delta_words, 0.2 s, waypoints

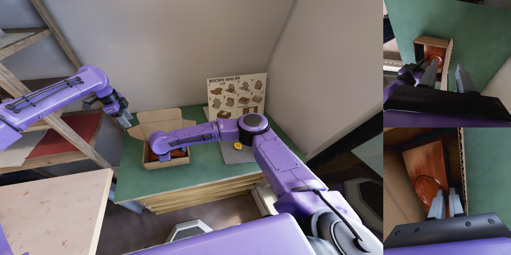R -132 614 337, -5 97 24, 17 24 -95, 14. L -292 420 411, 17 99 3, -16 0 99, 40. Base. Head -11 49. Camera 666, 0 75 66, 100 0 0

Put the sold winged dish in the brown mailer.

R left 1 down 13 away 5 tipnear 6 tipright 1 close 8 L left 1 down 2 away 3 tipaway 0 B500500500 E501500
